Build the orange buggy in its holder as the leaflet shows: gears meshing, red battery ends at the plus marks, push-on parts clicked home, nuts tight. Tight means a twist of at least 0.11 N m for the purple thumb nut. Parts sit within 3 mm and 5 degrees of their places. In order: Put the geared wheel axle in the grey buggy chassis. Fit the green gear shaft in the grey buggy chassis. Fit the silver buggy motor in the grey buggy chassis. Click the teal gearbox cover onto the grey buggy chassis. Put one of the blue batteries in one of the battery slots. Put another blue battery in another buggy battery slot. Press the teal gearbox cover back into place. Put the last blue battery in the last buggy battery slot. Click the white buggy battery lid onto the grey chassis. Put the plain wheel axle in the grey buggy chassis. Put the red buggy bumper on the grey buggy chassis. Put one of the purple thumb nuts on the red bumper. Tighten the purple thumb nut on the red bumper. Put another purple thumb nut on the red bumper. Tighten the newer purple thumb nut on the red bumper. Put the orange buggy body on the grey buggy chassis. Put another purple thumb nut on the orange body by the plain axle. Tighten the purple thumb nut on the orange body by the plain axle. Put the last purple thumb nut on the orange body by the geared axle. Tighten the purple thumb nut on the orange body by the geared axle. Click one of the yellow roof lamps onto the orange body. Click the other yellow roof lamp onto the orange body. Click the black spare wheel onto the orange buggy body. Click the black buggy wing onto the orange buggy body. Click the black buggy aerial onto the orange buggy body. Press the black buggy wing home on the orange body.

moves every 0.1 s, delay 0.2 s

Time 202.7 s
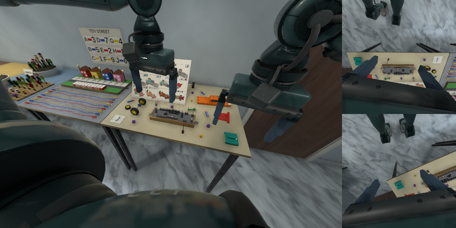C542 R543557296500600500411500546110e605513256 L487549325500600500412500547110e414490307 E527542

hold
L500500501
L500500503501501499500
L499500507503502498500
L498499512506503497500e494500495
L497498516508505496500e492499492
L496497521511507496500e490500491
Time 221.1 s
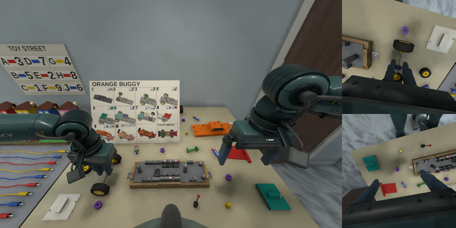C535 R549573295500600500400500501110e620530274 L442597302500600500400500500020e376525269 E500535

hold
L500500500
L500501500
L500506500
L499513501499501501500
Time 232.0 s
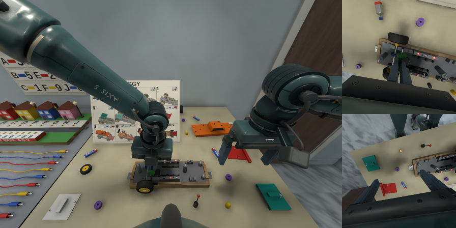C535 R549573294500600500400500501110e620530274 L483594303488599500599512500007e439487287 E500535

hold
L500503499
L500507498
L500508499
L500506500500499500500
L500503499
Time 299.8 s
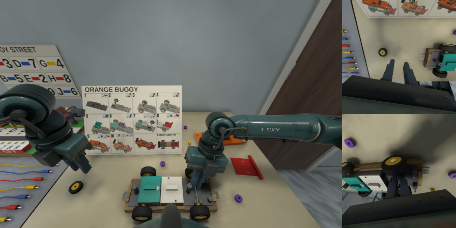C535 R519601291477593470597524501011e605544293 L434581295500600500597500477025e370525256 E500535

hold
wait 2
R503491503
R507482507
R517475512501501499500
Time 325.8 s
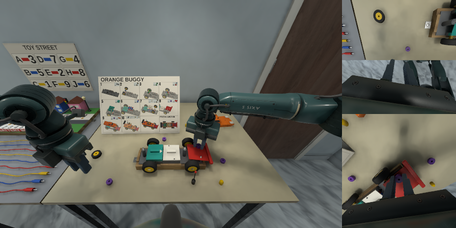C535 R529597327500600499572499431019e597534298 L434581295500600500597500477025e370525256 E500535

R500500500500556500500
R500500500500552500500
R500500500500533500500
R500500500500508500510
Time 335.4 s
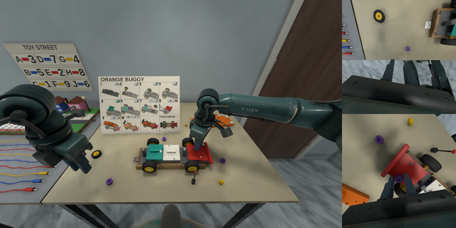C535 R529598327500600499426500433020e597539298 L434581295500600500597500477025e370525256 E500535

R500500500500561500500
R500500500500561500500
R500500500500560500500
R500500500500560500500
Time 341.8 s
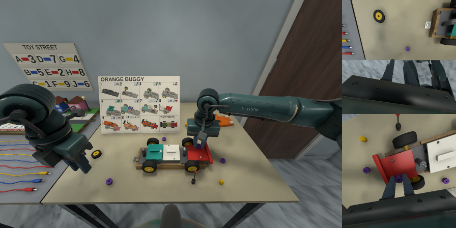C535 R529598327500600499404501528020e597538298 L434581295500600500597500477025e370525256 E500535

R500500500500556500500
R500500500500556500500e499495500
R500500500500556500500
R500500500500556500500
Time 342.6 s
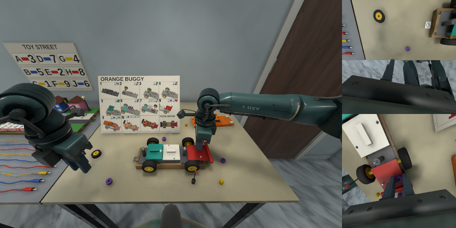C535 R529597327500600499545500589020e597536298 L434580295500600500597500477025e370524256 E500535

R500500500500553500500e500497500
R500500500499540500500
R500500500499525500500
R500500500500518500500
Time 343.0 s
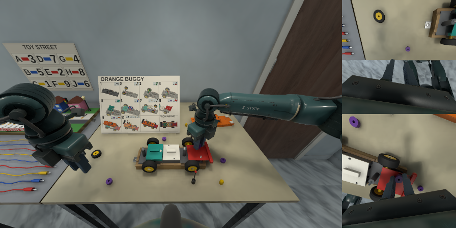C535 R529598327500600499591500541020e597536298 L434581295500600501597500477025e370525256 E500535

R500500500500516500500
R500500500500516500500
R500500500500516500500
R500500500500516500500
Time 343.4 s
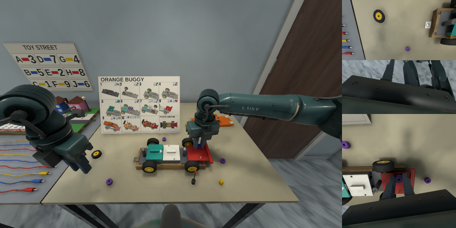C535 R529598327500600499599500515020e597536298 L434581295500600500597500477025e370525256 E500535

R500500500500517500500
R500500500500517500500
R500500500500516500500
R500500500500516500500
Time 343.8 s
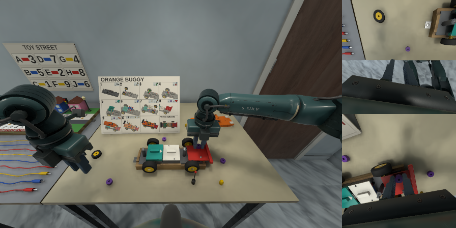C535 R529598327500600499599500487020e597536298 L434581295500600500597500477025e370525256 E500535

R500500500500516500500e499496500
R500500500500516500500
R500500500500516500500
R500500500500516500500
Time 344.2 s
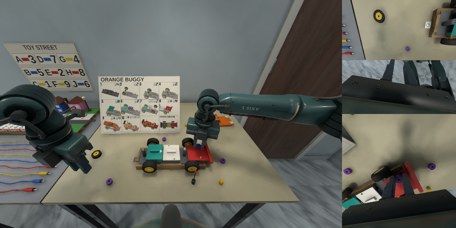C535 R529598327500600499594500467020e597535298 L434581295500600500597500477025e370525256 E500535

R500500500500516500500
R500500500500516500500
R500500500500516500500
R500500500500517500500
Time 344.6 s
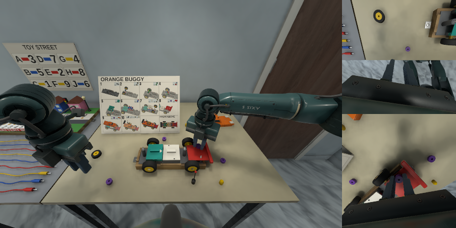C535 R529598327500600499582500443020e597535298 L434581295500600500597500477025e370525256 E500535

R500500500500517500500
R500500500500516500500
R500500500500515500500
R500500500500512500500
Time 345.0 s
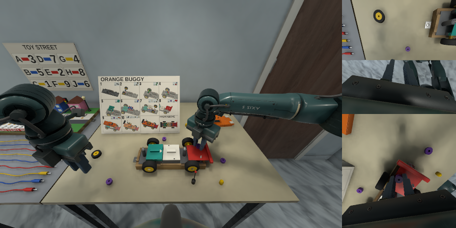C535 R529598327500600499568500426020e597535298 L434581295500600500597500477025e370525256 E500535

R500500500500508500500
R500500500500506500500
R500500500500505500500
R500500500500505500500
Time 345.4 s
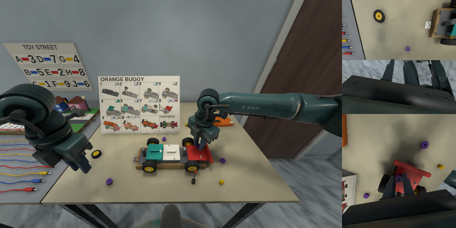C535 R529598327500600499555499417019e597535298 L434581295500600500597500477025e370525256 E500535

R500500500500506500500
R500500500500510500500
R500500500500514500500
R500500500500512500500
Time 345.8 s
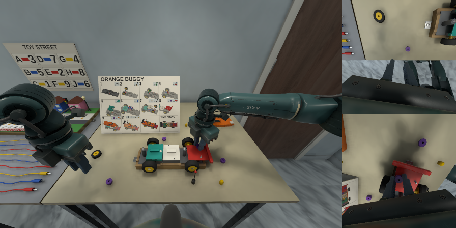C535 R529598327500600499545499411019e597535298 L434581295500600500597500477025e370525256 E500535

R500500500500508500500
R500500500500506500500
R500500500500506500500
R500500500500506500500e499496500
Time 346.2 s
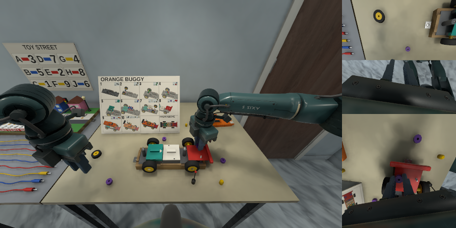C535 R529598327500600499533499406019e597535298 L434581295500600500597500477025e370525256 E500535

R500500500500506500500
R500500500500506500500
R500500501500506500500
R500500501500506500500
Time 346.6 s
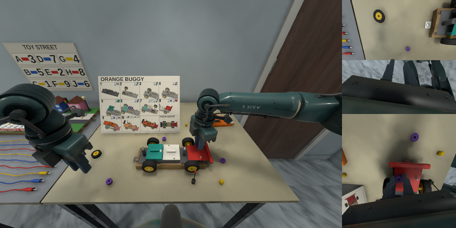C535 R529598327500600499525499403019e597534298 L434581295500600500597500477025e370525256 E500535

R500500500500506500500
R500500500500506500500
R500500500500506500500
R500500501500506500500
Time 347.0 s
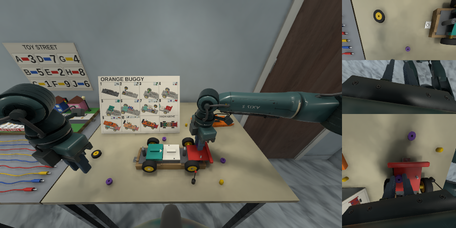C535 R529598327500600499517499402019e597534298 L434581295500600500597500477025e370524256 E500535

R500500500500500500500
hold
hold
hold
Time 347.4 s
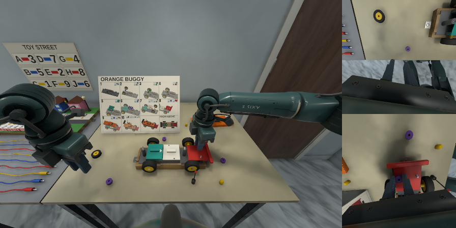C535 R529598327500600499515499401019e597534298 L434581295500600500597500477025e370524256 E500535

hold
R500500500500499500510
R500500500500499500508
hold
hold
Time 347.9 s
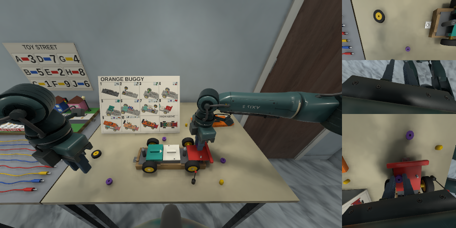C535 R529598327500600499516499401028e597534298 L434581295500600500597500477025e370524256 E500535

hold
hold
R501492500 L505509502500490500510
R504484501 L510519504500479500500
R520480505 L515529506500468500500
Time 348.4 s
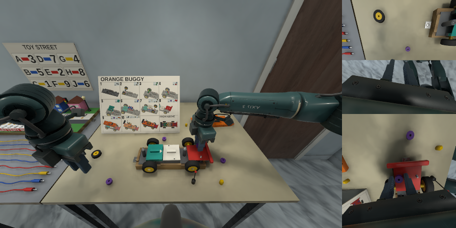C535 R529595327500600499516499401027e597533298 L436583295500600500599500487034e370524257 E500535

R537482509 L518535508500461500500
R549484511 L517532507499464500500
R553486513 L512524505500473500500
R555487514 L506512502500485500500e505505511
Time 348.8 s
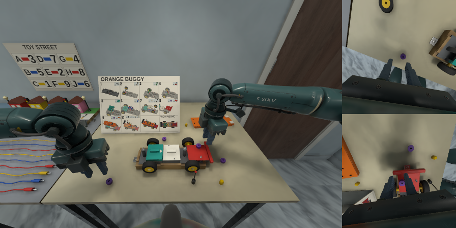C535 R542589330500600499516499401027e606531291 L442595298500600500595500532035e375523268 E500535

R555487514 Le501504503
R555487513
R552488512501501499500
R541491510 L500500500
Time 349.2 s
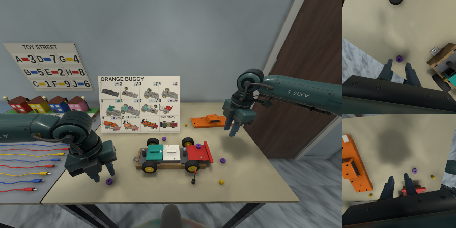C535 R566583336500600499516499401027e616531281 L444598298500600500589500545035e376524271 E500535

R529494507
R515497504500500500500
hold
hold
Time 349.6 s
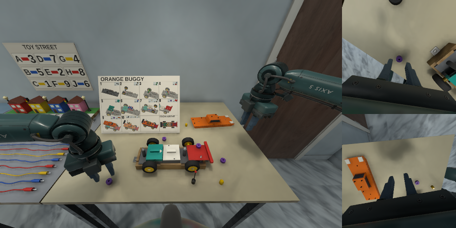C535 R580580339500600500515500401027e619532276 L444598298500600500590500544035e376524270 E500535

hold
hold
hold
R499500499
hold
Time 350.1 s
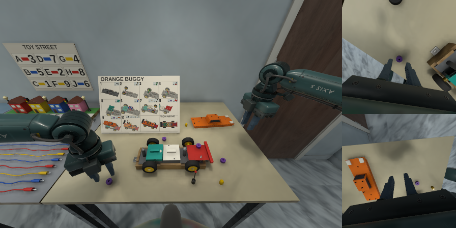C535 R579580339500600500515500401027e619532276 L444598298500600500590500544035e376524270 E500535

R500499500
hold
hold
L501506500
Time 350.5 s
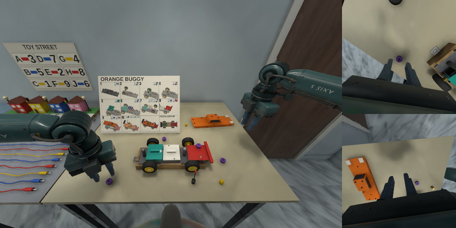C535 R579580339500600500515500401027e619532276 L444598298500600500590500544035e376524270 E500535

L502513500501500500500
L502518499
L501519499
L500516500500501500500
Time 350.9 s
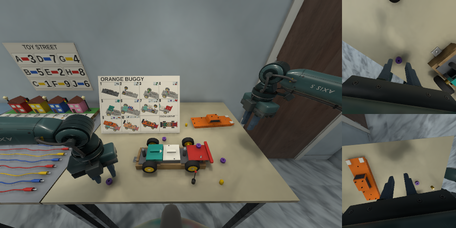C535 R579580339500600500515500401027e619532276 L444603298500600500590500544035e377526272 E500535

L500511500
L500506500
hold
hold
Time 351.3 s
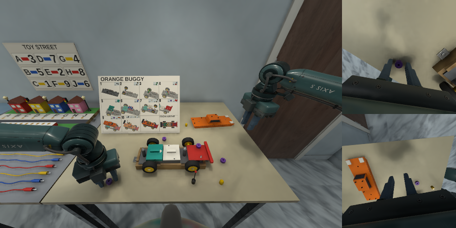C535 R579580339500600500515500401027e619532276 L444608298500600500590500544035e378528274 E500535

L500500500500500500475
hold
Le498504499
Re500496499
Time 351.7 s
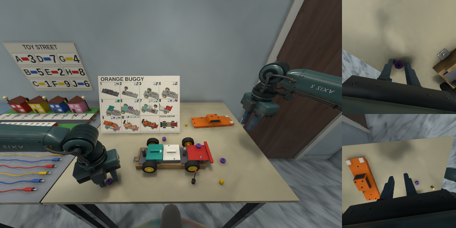C535 R579580339500600500515500401027e619532276 L444608298500600500590500544024e378528274 E500535

hold
hold
hold
hold
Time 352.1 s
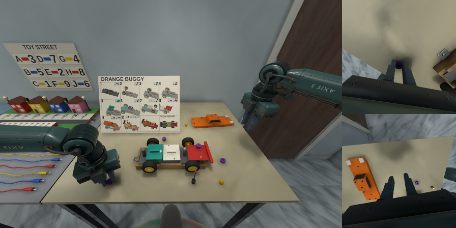C535 R579580339500600500515500401027e619531276 L444608298500600500590500544019e377529274 E500535

L501492499
L505482499500499500500
L519475499500495500500
L534473498500491500500
L548477497500487500500e538475537
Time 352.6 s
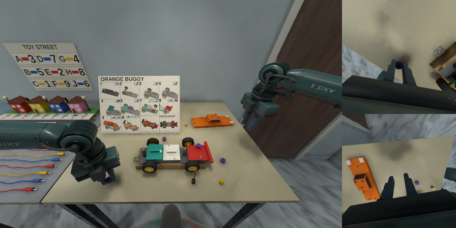C535 R579580339500600500515500401027e619531276 L448602298500600501589499546019e379526275 E500535

L556483496499485500500e550476542
L560488497499484500500e557480541
L561491499500484499500e559485535
L561492504500484499500e559489529
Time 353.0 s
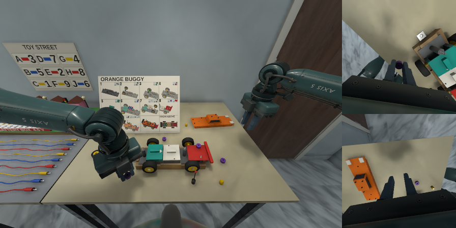C535 R579580339500600500515500401027e619531276 L470594296499600500577501564019e399516292 E500535

L560491510500484499500e559492522
L559491515500484499500
L558491520500484499500
L556492525500484499500
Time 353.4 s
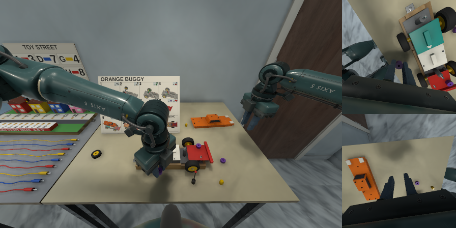C535 R579580339500600500515500401027e619531276 L499589301499600500557501582019e425512302 E500535

L554494528501484500500
L551498528501484500500
L546502526501486499500
L531508519501490499500
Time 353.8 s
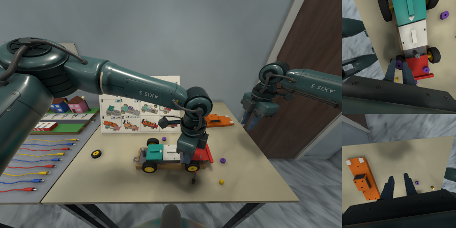C535 R579580339500600500515500401027e619531276 L521587311499600499537501593019e447514305 E500535

L515512511501495499500
L505509506
hold
hold
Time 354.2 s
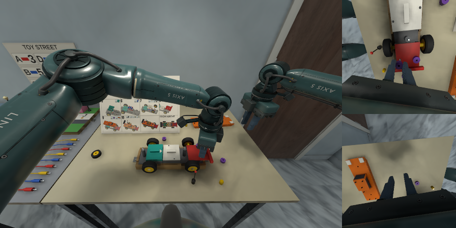C535 R579580339500600500515500401027e619531276 L528591315500600500531500595019e456518305 E500535

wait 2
L499504501500499500500
L499508501
L499509500
L500508500500500501500
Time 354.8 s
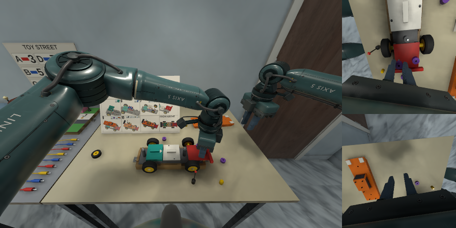C535 R579580339500600500515500401027e619531276 L528593316500600500530500595019e456519305 E500535

L500506500
L500505500
hold
hold
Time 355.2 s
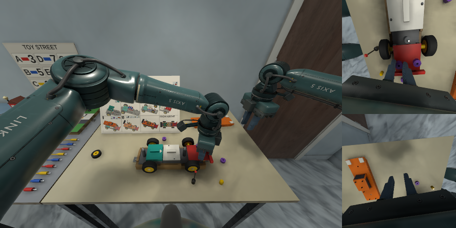C535 R579580339500600500515500401027e619531276 L528595316499600500530500595019e457520305 E500535

hold
L500501500500524500500
L500502500500548500500
L500502500499558500500
L499502500499559500500
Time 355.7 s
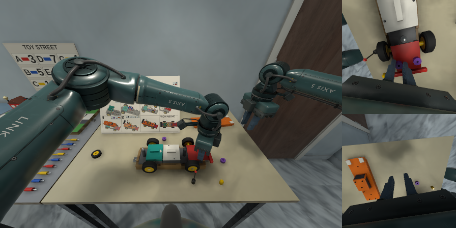C535 R579580339500600500515500401027e619531276 L528595316499600501568500573019e456522306 E500535

L499502499499560500500
L499502499500560500500
L499502500500559500500
L499502500499559501500
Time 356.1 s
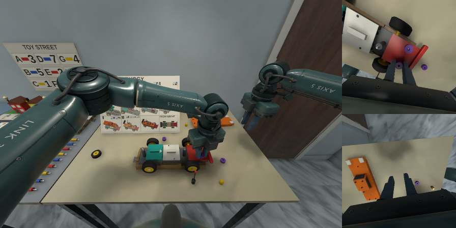C535 R579580339500600500515500401027e619531276 L528595316500600501600500506019e455526307 E500535

L499502500499560501500
L498502500500560500500
L498502500500559500500
L498502500500559501500
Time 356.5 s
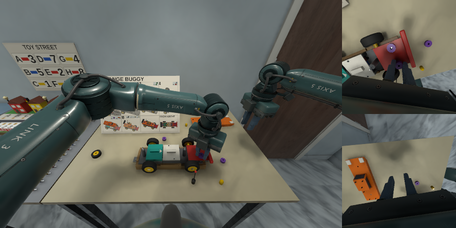C535 R579580339500600500515500401027e619531276 L528595316500600501561500421019e454529308 E500535

L498502500500560501500
L498502501499560501500
L498502501499559501500
L498502501500559501500
